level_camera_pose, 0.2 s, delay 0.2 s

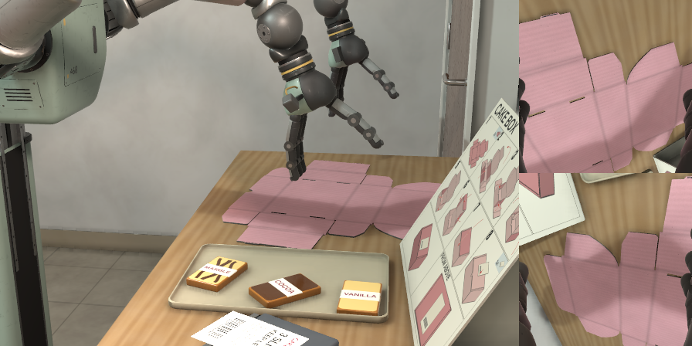R 122 345 1189, 39 91 -14, -86 41 29, 126, tips 0 -75 145, 23 74 147, 0 74 147, -23 74 147. L 228 341 1608, 31 94 -15, 78 -34 -52, 126, tips 0 76 145, 23 -74 147, 0 -74 147, -23 -74 147. Base. Camera 508, 0 30 95, 100 2 0
R531586547539591486414541529126t500500500i500500500m500500500r500500500 L557585652531594485578466448126t500500500i500500500m500500500r500500500 B500500500

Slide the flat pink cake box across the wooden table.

L565587647538591487586460469126
